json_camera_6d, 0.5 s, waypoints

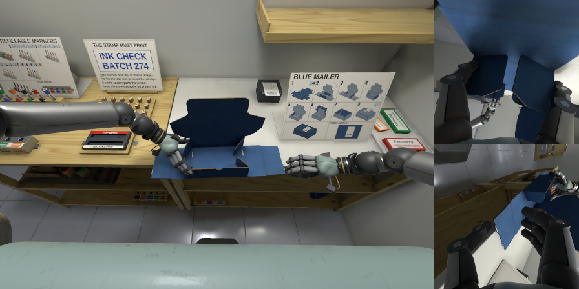R 301 105 681, -81 20 55, -57 -53 -63, 53, tips 0 -36 145, 23 35 146, 0 35 146, -23 34 146. L -112 57 725, 66 54 52, 4 -71 70, 126, tips 0 88 137, 23 -58 150, 0 -79 143, -23 -85 139. Base. Head 1 55. Camera 669, 0 -57 -82
{"right": {"position": [0.301, 0.105, 0.681], "rotation": [-0.169, 0.821, -0.545, -0.565, -0.534, -0.629], "gripper": 0.053, "thumb": [0.000, -0.036, 0.145], "index": [0.023, 0.035, 0.146], "middle": [0.000, 0.035, 0.146], "ring": [-0.023, 0.034, 0.146]}, "left": {"position": [-0.112, 0.057, 0.725], "rotation": [-0.750, 0.442, 0.491, 0.037, -0.714, 0.699], "gripper": 0.126, "thumb": [0.000, 0.088, 0.137], "index": [0.023, -0.058, 0.150], "middle": [0.000, -0.079, 0.143], "ring": [-0.023, -0.085, 0.139]}, "base": [0.000, 0.000, 0.000], "head": [0.011, 0.960]}

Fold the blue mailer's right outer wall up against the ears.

{"right": {"position": [0.294, 0.134, 0.711], "rotation": [-0.187, 0.809, -0.558, -0.563, -0.554, -0.614], "gripper": 0.054, "thumb": [0.000, -0.037, 0.145], "index": [0.023, 0.035, 0.146], "middle": [0.000, 0.035, 0.146], "ring": [-0.023, 0.035, 0.146]}, "left": {"position": [-0.113, 0.064, 0.725], "rotation": [-0.747, 0.451, 0.489, 0.037, -0.706, 0.707], "gripper": 0.126, "thumb": [0.000, 0.067, 0.146], "index": [0.023, -0.054, 0.151], "middle": [0.000, -0.068, 0.146], "ring": [-0.023, -0.066, 0.147]}, "base": [0.000, 0.000, 0.000], "head": [0.012, 0.960]}
